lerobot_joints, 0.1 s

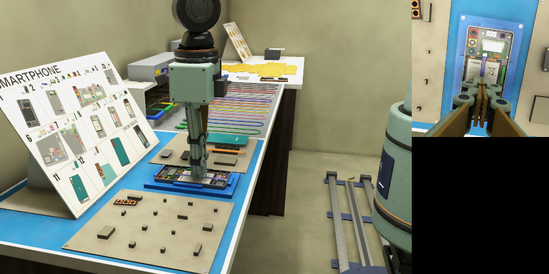R joints -27 36 124 0 20 27, 578 283 840, 0 0 -100, 1 -100 0, 0. Torso joints 78. Camera 363 976 1181, 26 -90 -35, -96 -27 -1
{"j1.pos": -27.4, "j2.pos": 35.9, "j3.pos": 124.4, "j4.pos": -0.1, "j5.pos": 19.9, "j6.pos": 26.7, "grip.pos": 0, "t1.pos": 77.6}

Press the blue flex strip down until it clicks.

{"j1.pos": -27.4, "j2.pos": 36.5, "j3.pos": 124.4, "j4.pos": -0.1, "j5.pos": 19.4, "j6.pos": 26.8, "grip.pos": 0, "t1.pos": 77.5}
